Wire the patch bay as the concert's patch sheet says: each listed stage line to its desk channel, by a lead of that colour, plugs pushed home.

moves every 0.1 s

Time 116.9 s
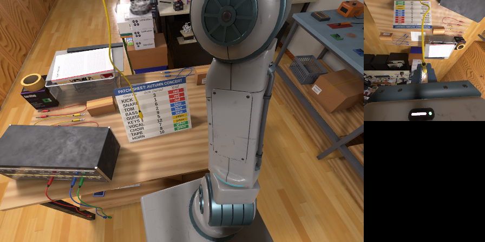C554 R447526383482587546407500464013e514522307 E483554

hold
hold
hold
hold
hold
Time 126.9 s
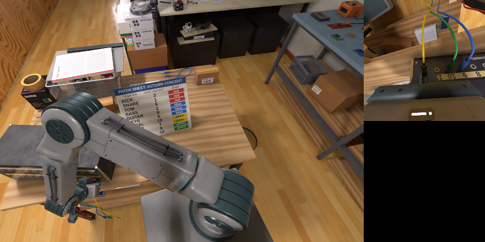C554 R403702312501586551400500503013e440576308 E483554

hold
hold
hold
hold
hold
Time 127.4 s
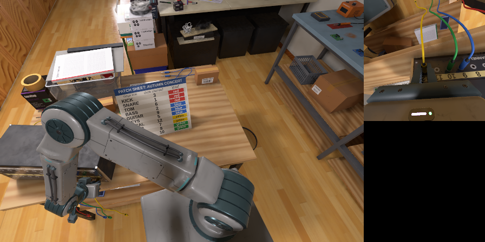C554 R403702312501586551400500503013e440576308 E483554

hold
hold
hold
hold
R500500504501500500510
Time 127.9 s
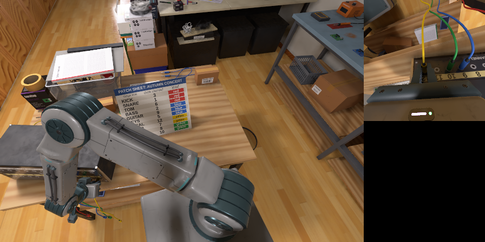C554 R403702312501586551400500503013e440576308 E483554

R500500502
R500500499
R500499497
R500495494
R499489490500499500500
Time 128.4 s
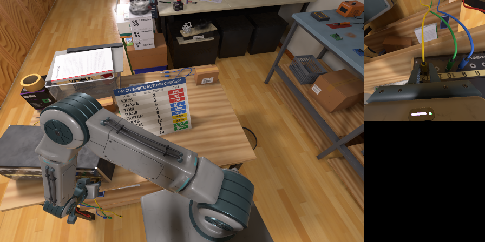C554 R402700311501585552400500503023e440575306 E483554

R497477484499496500500
R495467479498492500503
R488459483495484499500e519468504
R483457491493476498500
R480457499491472498500
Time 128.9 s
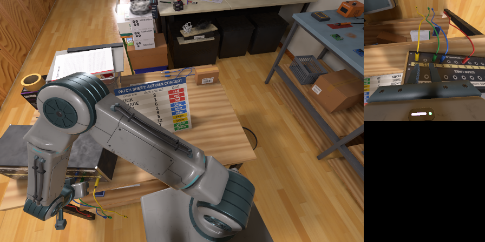C554 R396681304489589543403500475026e448561306 E483554

R480459501491470497500
R480459501491470496500
R480460501492470495503e527488527
R481459501493470494500e524496529
R482460501494469493500e519502528
